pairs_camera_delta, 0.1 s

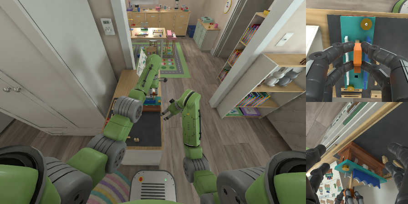R 110 62 695, -23 29 93, -71 60 -37, 100, tips 18 -58 147, 18 58 147, -18 58 147, -18 -58 147. L 6 -65 767, 2 62 78, 1 78 -62, 5, tips 18 11 145, 18 -10 146, -18 -10 146, -18 12 145. Base. Camera 747, -1 -62 -78

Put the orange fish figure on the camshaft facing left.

R: position x=+0 y=+0 z=+0 grip=+1 thumb thumb_x=+0 thumb_y=+0 thumb_z=+0 index index_x=+0 index_y=+1 index_z=+0 middle middle_x=+0 middle_y=+0 middle_z=+0 ring ring_x=+0 ring_y=+0 ring_z=+0 | L: position x=+0 y=+3 z=+4 rotation rx=+0.1 ry=+0.0 rz=+0.0 grip=-5 thumb thumb_x=+0 thumb_y=-28 thumb_z=-17 index index_x=+0 index_y=+39 index_z=-28 middle middle_x=+0 middle_y=+38 middle_z=-27 ring ring_x=+0 ring_y=-39 ring_z=-26 | base forward=+0 left=+0 turn_left=+0.0
